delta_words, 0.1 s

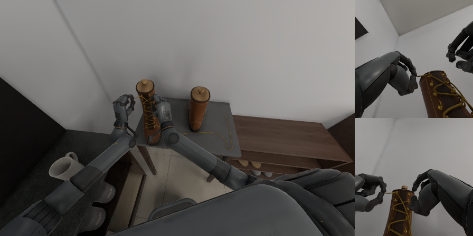R -124 399 447, -57 17 80, 23 -90 36, 3, tips 17 33 107, 25 60 109, 6 44 75, -13 40 67. L -229 389 473, 37 -15 92, 20 98 8, 0, tips 17 -40 108, 24 -51 110, 6 -45 65, -13 -42 58. Base. Camera 629, 0 76 65, 100 0 0

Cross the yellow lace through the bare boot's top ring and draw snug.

R right 13 down 5 near 3 tipaway 0 open 1t500500500i500500500m500500500r500501500 L left 7 up 1 near 2 tipaway 0t500496498i500505497m500500500r500500500 B500500500
